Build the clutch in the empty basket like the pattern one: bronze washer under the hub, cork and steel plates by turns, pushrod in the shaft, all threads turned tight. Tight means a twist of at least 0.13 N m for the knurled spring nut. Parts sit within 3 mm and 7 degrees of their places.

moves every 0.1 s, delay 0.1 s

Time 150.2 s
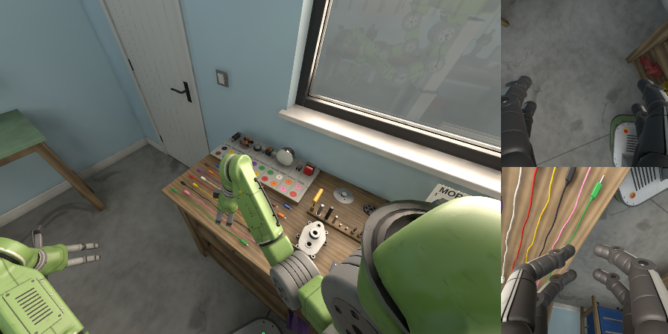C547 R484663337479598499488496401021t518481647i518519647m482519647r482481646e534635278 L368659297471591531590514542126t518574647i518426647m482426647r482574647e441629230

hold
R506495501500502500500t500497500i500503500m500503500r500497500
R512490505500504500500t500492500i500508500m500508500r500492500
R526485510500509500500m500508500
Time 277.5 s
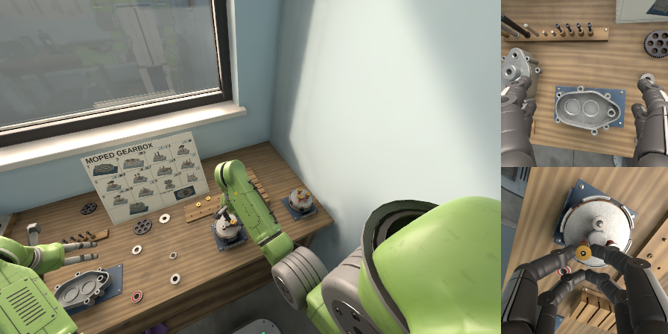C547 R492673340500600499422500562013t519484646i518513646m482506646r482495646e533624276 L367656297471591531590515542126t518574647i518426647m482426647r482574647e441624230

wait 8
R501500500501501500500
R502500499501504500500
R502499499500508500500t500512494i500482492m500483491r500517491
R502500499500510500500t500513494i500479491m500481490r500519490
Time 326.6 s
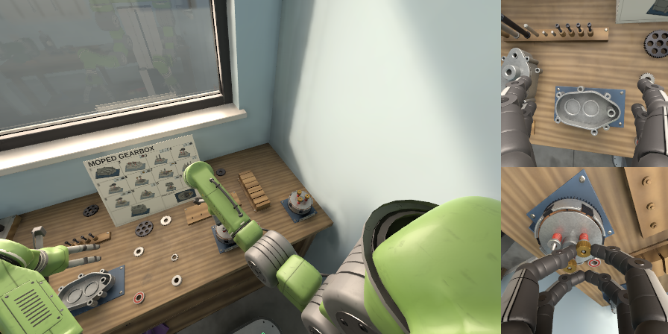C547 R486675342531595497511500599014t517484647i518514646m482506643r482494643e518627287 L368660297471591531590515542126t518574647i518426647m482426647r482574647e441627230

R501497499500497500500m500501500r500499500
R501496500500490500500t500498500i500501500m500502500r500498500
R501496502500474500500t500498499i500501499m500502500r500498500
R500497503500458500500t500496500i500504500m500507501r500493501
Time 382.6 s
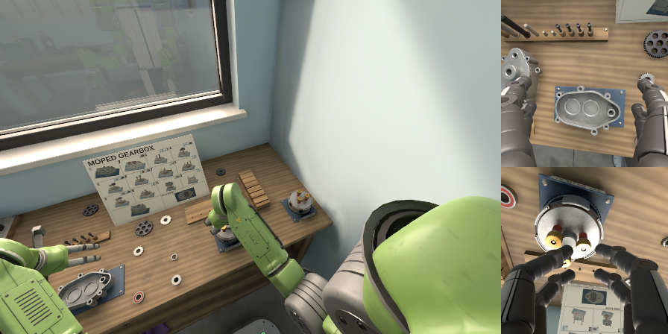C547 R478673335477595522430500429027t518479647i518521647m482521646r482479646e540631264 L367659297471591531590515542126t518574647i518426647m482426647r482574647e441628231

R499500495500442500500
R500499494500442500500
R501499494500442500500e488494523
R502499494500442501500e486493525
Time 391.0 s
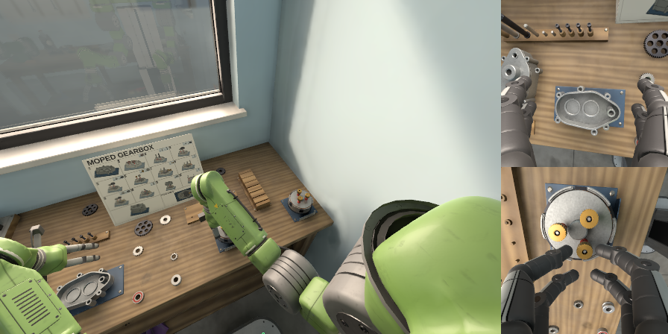C547 R477675331500600500549500413028t518478646i518522646m482517646r482483646e529627275 L367658297471591531590515542126t518574647i518426647m482426647r482574647e441627230

R504499496500470500500
R505499496501468500500t501500500
R506500496500467500500
R505500497500468500500t500499500
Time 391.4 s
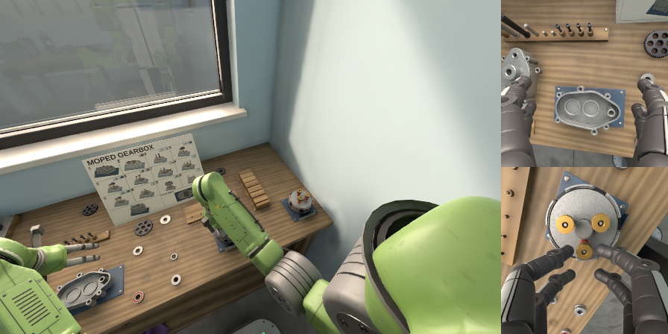C547 R478675330500600500579500439026t518480646i518522646m482521647r482479647e530626274 L367658297471591531590515542126t518574647i518426647m482426647r482574647e441627230

R504499498500476500500
R503500498500484500500
hold
hold
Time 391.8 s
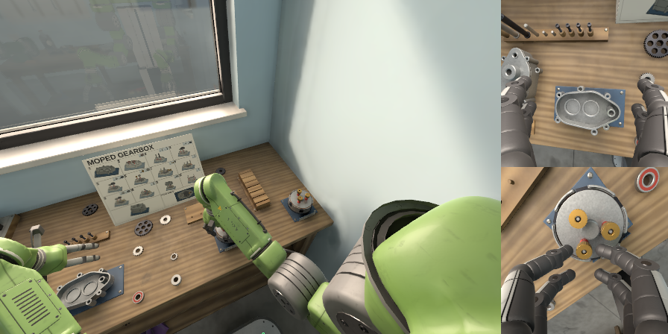C547 R479676329500600500596500471027t518479646i518522646m482521647r482479647e531624273 L367658297471591531590515542126t518574647i518426647m482426647r482574647e441627230

R501499500500500500500
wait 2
Rt500502501i500498501m500496500r500503500
Rt500504501i500496501m500494500r500506500
R501499500t500505500i500495500
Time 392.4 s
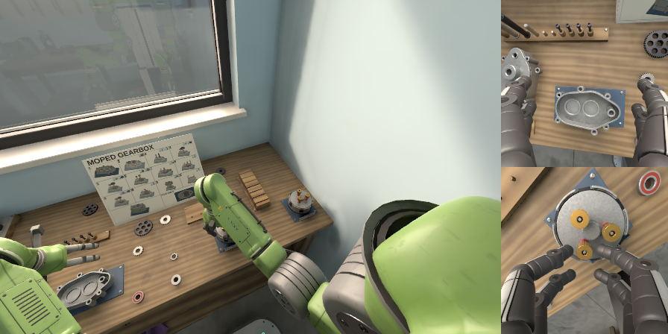C547 R479676329500600500596500473025t518480647i518521647m482519647r482481647e531624273 L367658297471591531590515542126t518574647i518426647m482426647r482574647e441627230

Rt500506500i500494500m500494500r500506500
Rt500506500i500494500m500494500r500506500
Rt500501500i500499500m500494500r500506500
Ri500499499m500494500r500506500
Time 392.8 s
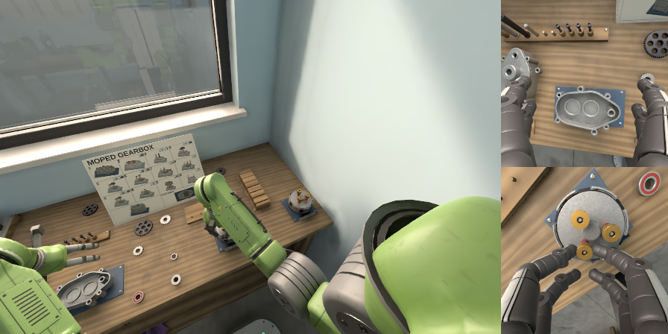C547 R479675329500600500596500473016t518485648i518517648m482511647r482489647e531624273 L367658297471591531590515542126t518574647i518426647m482426647r482574647e441627230

R502500499m500494500r500506500
Rt500503499i500496499m500498499r500502499
Rt500513495i500483494m500487493r500513493
Rt500522490i500472486m500475485r500525485
Rt500527486i500465480m500469479r500531479
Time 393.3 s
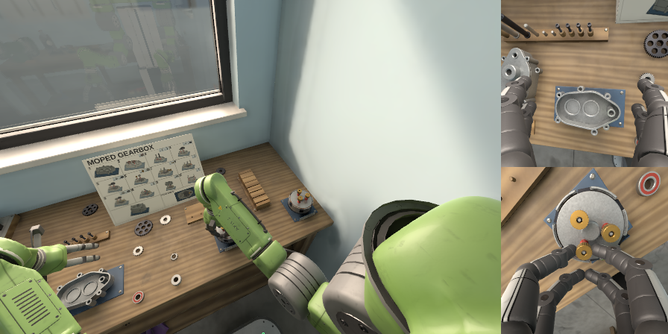C547 R480675329500600500596500473015t518485647i518515647m482506646r482494646e531624273 L367658297471591531590515542126t518574647i518426647m482426647r482574647e441627230

R501499499
hold
Ri500465480
hold
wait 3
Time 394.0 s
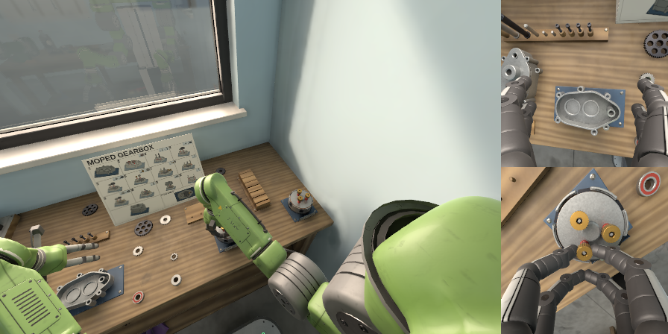C547 R480676329500600500596500473012t518486647i518514646m482505645r482495645e531624273 L367658297471591531590515542126t518574647i518426647m482426647r482574647e441627230

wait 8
R500499499500504500500
R500499499500508500500
R499499499501510500500
R499499499501511500500
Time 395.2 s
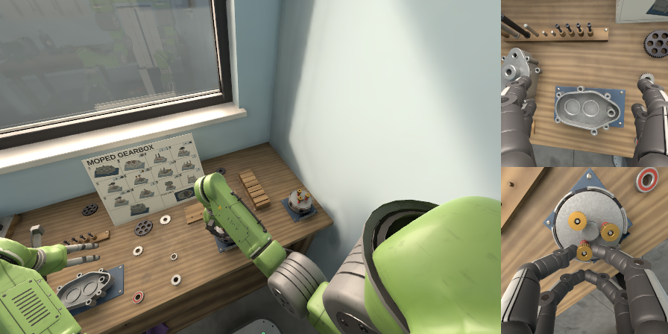C547 R479676329500600500593500464012t518486647i518514646m482505645r482495645e531625273 L367658297471591531590515542126t518574647i518426647m482426647r482574647e441627230

R499499499500511500500
R500499499500510501500
hold
R501499499500502500500
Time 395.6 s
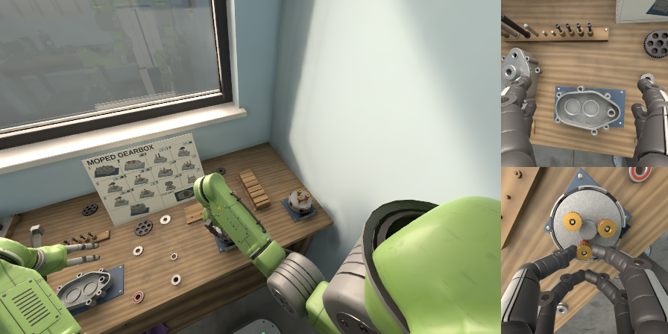C547 R479676329499600500588501453012t518486647i518514646m482505645r482495645e531625273 L367658297471591531590515542126t518574647i518426647m482426647r482574647e441627230

hold
hold
R500499499500504500500
R500499500500508500500
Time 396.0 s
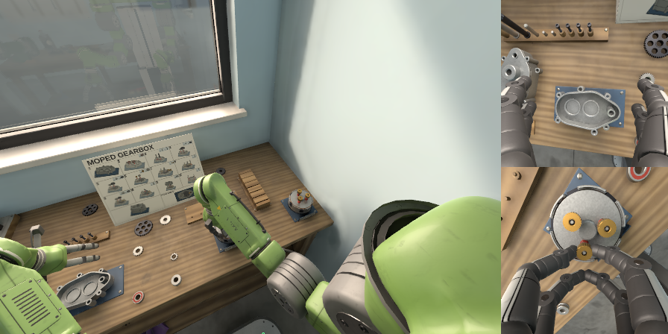C547 R479676329500600500588500452012t517486647i518514646m482505645r482495645e531625273 L367658297471591531590515542126t518574647i518426647m482426647r482574647e441627230

R500499500500510500500
R500499500500510500500
R500499500500510500500
R500499500500509500500
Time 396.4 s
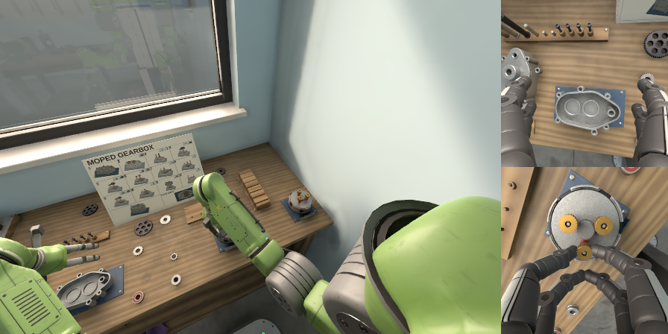C547 R478676330500600500580500440012t517486647i518514646m482505645r482495645e530626274 L367658297471591531590515542126t518574647i518426647m482426647r482574647e441627230

R500499499500506500500
hold
R501499499
Ri499466480
R501499499501501500500i499466480
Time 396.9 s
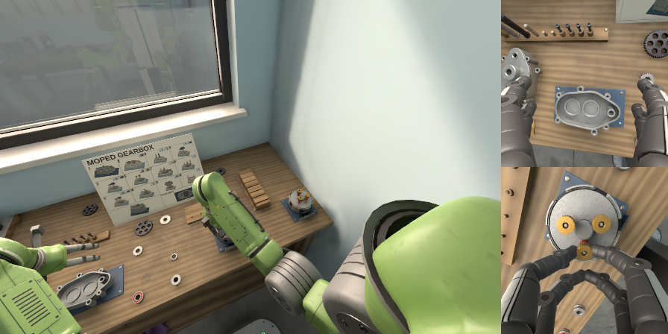C547 R478676330500600500576500435012t517486647i518514646m482505645r482495645e530626274 L367658297471591531590515542126t518574647i518426647m482426647r482574647e441627230

R501499499501505500500t502526486i499466480
R500499500500508500500i499466480
R500499500500510500500i499466481
R500499500500510500500i498466480
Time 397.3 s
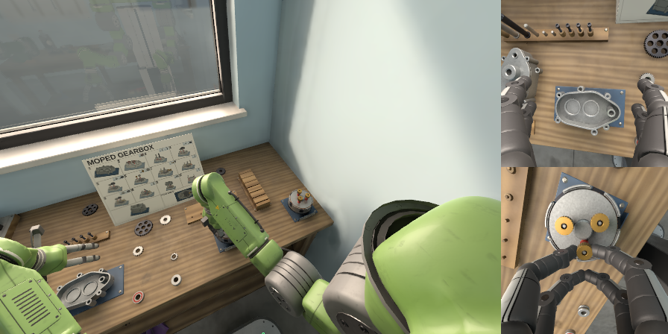C547 R478676330500600500571500430012t518486646i518514646m482505645r482495645e530627274 L367658297471591531590515542126t518574647i518426647m482426647r482574647e441627230

R500499500500510500500i498466480
R500499500500509500500i498466480
R501499500500506500500i498466480
Ri498466480
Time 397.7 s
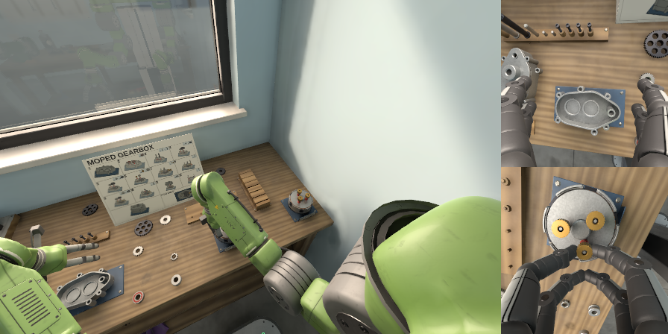C547 R477676330500600500562500421012t518486646i518514646m482505645r482495645e529627275 L367658297471591531590515542126t518574647i518426647m482426647r482574647e441627230

Ri498466480
Ri498466480
R501499499500501500500i498466481
R501499500500505500500i498466481
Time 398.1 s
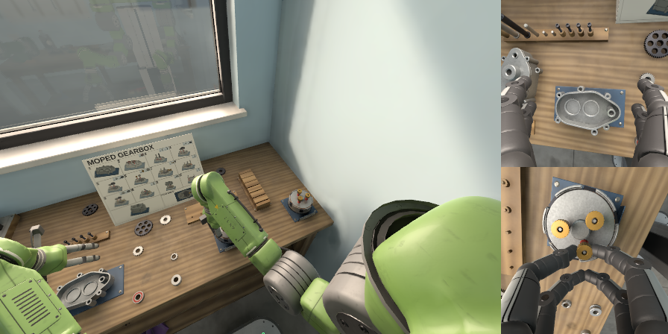C547 R477676330500600500561500421012t518486646i518514646m482505645r482495645e529627275 L368658297471591531590515542126t518574647i518426647m482426647r482574647e441627230

R501499500500508500500i498466480
R500499500500510500500i498466480
R500499500501510500500i498466481
R501499501501510500500i498466481
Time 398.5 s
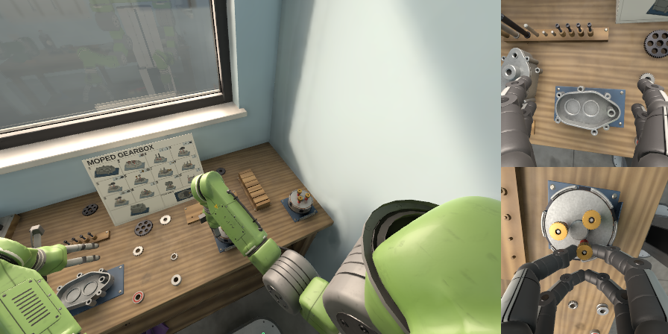C547 R477676331500600500552500415012t518486646i518514646m482505645r482495645e529628275 L367658297471591531590515542126t518574647i518426647m482426647r482574647e441627230

R501499501500510500500i498466481
Ri498466481
Ri498466481
Ri498466480
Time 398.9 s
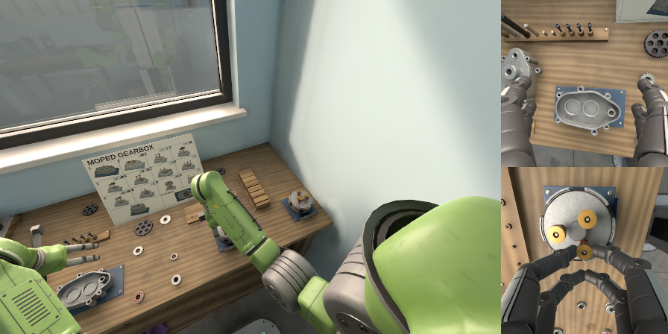C547 R477676331500600500544500410012t518486646i518514646m482505645r482495645e528628276 L368658297471591531590515542126t518574647i518426647m482426647r482574647e441627230

Ri498466481
R501499499500502501500i498466481
R501499500500504501500i498466481
R501499500500506500500i498466481
R501499500500508500500i498466481
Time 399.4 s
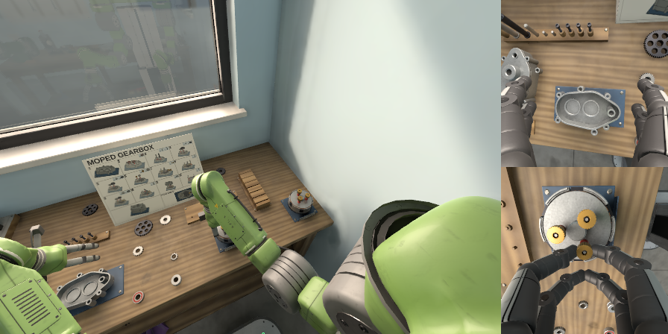C547 R477676331499600500541500409012t518486646i518514646m482505645r482495645e528629276 L367658297471591531590515542126t518574647i518426647m482426647r482574647e441627230

R501499500500508500500i498466481
R501499500500508500500i498466481
R501499500500507500500i498466481
R500499500500505500500i498466481
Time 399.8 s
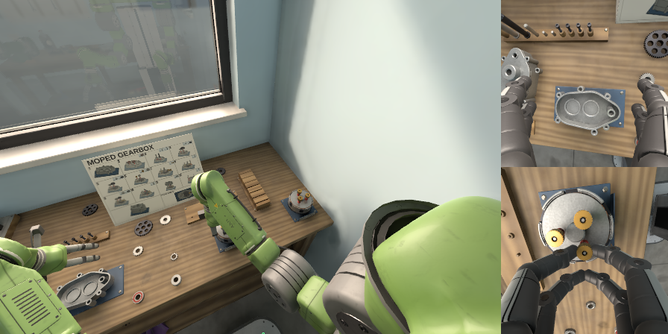C547 R477676332500600500531500405012t518487646i518514646m482505645r482495645e528629276 L367658297471591531590515542126t518574647i518426647m482426647r482574647e441627230

Ri498466481
Ri498466480
Ri498466480
Rt500519491i498473487m500477486r500523486
Rt500507497i499490496m500491496r500508496
Rt500499500i500501500m500501500r500499500
Rt500499500m500501500r500499500
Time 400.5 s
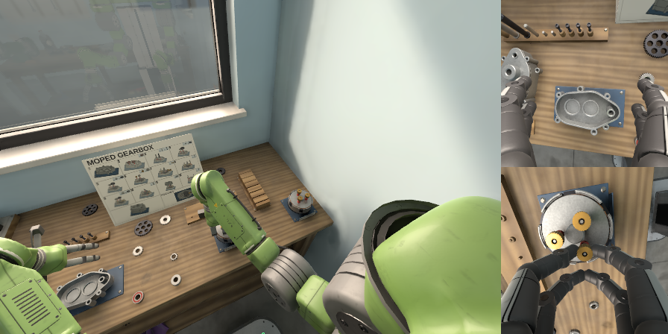C547 R477676332500600500528500404013t519486646i518515647m482505645r482494645e528629277 L367658297471591531590515542126t518574647i518426647m482426647r482574647e441627230

R500499498t500498500i500501500m500502500r500499500
Rt500498500i500501500m500502500r500499500
Rt500495500i500505500m500507500r500493500
R501497499t500488500i500510500m500515501r500484501e500496500
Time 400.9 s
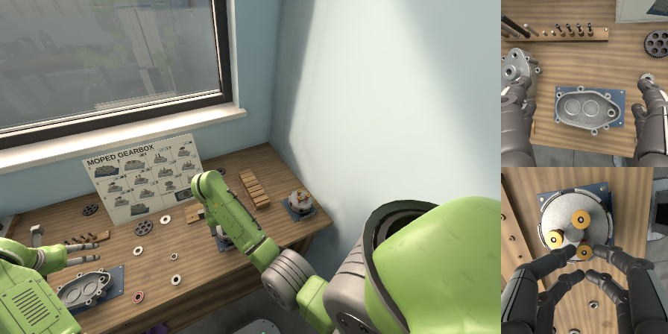C547 R477675332500600500528500404019t519483647i518518647m482508646r482492646e528629276 L367658297471591531590515542126t518574647i518426647m482426647r482574647e441627230

R501494500t500488500i500511500m500518501r500482501e500494500 Le500499500
R501486500t500494500i500507500r500486501
R502478499
R504469501m500503500
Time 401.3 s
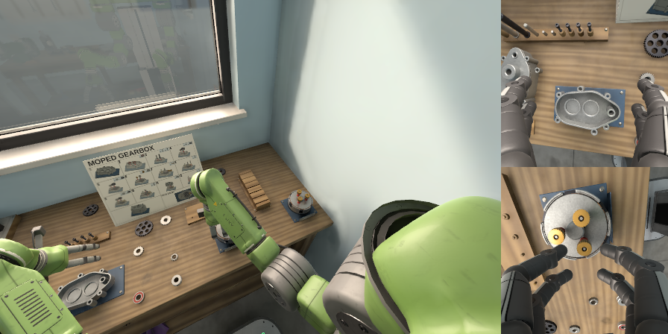C547 R476672332500600500528500404040t519472647i518528647m482526647r482474647e528628277 L367659297471591531590515542126t518574647i518426647m482426647r482574647e441627230

R508466504
R518468511m500501500
R528473518
R536477523e507489510
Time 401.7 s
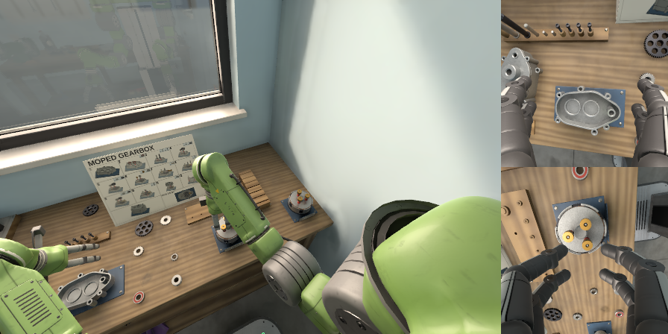C547 R482659335499600500528500404040t519472647i518528647m482528647r482473647e528620278 L368659297471591531590515542126t518574647i518426647m482426647r482574647e441627230

R538478525
R535481523
R529484519e505490509
R519490511
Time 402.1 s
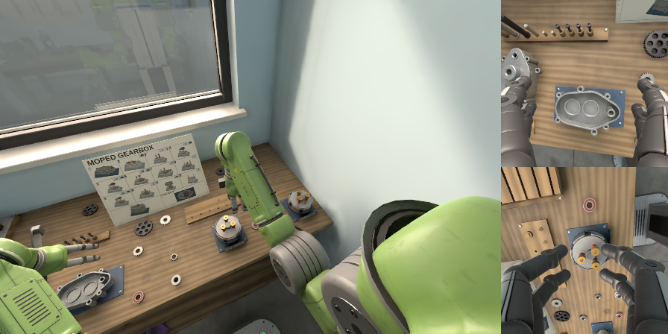C547 R496650345499600500528500404040t519472647i518528647m482528647r482473647e532614281 L367658297471591531590515542126t518574647i518426647m482426647r482574647e441627230

R509495505
hold
hold
hold
